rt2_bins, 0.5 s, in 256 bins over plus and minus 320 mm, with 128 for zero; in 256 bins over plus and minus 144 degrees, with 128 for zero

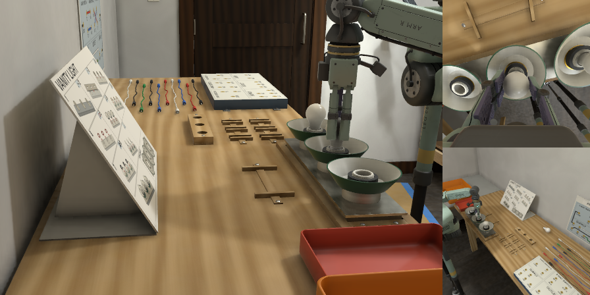R 537 123 968, 0 0 -100, -39 -92 0, 45. Base. Camera 1029 1041 1253, -24 -92 -31, -97 25 1

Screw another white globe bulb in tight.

0 128 128 128 128 128 145 133 128 128 128
